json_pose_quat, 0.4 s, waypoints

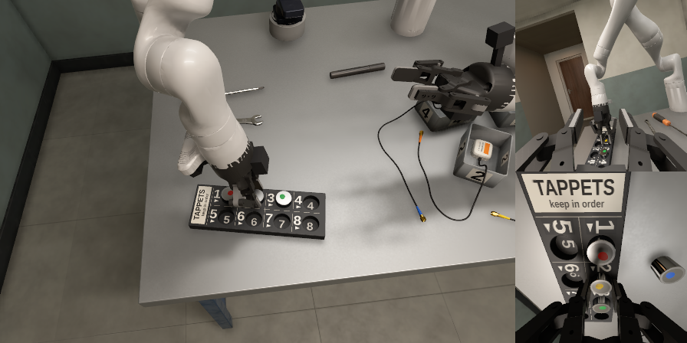R 523 -179 46, 8 25 -97, -96 27 -1, 30. L 492 85 243, -6 -98 21, -97 0 -26, 52. Camera 845 -200 634, -53 5 -85, 17 99 -4
{"right": {"position": [0.523, -0.179, 0.046], "rotation": [0.107, -0.598, 0.791, 0.074], "gripper": 0.030}, "left": {"position": [0.492, 0.085, 0.243], "rotation": [0.490, 0.366, -0.510, 0.605], "gripper": 0.052}}

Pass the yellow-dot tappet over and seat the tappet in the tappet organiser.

{"right": {"gripper": 0.054}}
